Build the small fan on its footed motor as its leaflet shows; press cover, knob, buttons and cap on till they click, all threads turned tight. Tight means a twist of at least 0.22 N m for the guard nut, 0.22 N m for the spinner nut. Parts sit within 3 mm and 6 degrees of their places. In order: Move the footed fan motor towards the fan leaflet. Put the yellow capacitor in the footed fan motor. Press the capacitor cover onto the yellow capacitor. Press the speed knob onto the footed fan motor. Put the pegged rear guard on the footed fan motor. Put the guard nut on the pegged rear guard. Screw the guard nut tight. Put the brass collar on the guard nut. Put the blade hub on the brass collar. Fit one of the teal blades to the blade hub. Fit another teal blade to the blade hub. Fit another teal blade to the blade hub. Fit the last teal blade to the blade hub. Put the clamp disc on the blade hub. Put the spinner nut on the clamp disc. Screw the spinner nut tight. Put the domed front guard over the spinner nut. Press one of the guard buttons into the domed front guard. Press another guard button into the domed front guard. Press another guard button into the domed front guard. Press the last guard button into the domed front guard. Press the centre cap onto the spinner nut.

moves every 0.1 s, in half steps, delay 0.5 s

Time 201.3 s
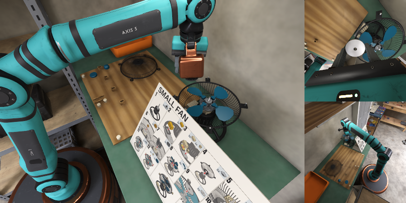C548 R531602376500600501599500484057

R512536487
R503526497
hold
R497506501
hold
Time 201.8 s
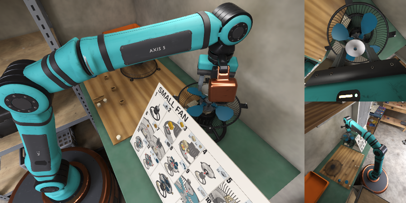C548 R549610360500600500598500481057

hold
hold
hold
hold
R495496503
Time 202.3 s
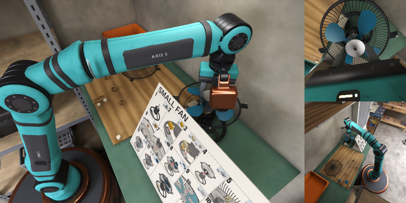C548 R550615359500600500598500480057

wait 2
R495498503
hold
R495500503
hold
R495500503
R497504501
R497508501
